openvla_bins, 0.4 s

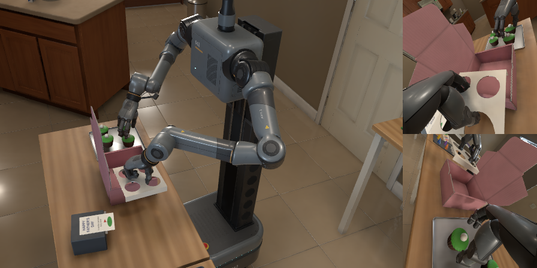R -325 -17 1737, -17 78 60, -33 53 -78, 68, tips 17 4 124, 27 89 125, 6 89 124, -13 40 67. L -226 165 1418, -3 81 59, 93 24 -28, 39, tips 17 -17 123, 26 -77 125, 6 -70 124, -14 -42 56. Base. Camera 1129, 5 -80 -60

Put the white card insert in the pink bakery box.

128 128 128 128 128 128 183 128 128 128 128 128 128 128 128 128 128 128 128 94 94 178 128 128 128 64 128 128 128 128 128 128 128 128 128 128 128 128 128 128 128
